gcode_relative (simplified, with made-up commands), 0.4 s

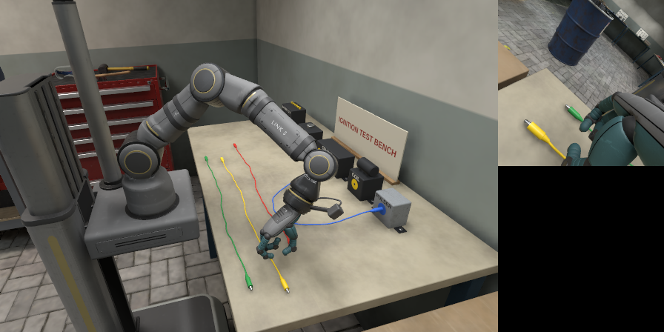R 326 -310 47, 1 -11 -99, -100 -3 0, 10, tips 15 23 90, 14 55 91, 6 37 62. Base. Camera 154 -771 535, 21 85 -47, 97 -26 -3

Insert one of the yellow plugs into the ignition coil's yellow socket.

G91 G1 X0.1 Y-16.0 Z-33.0 A0.0 B0.0 C-0.5 S10.2
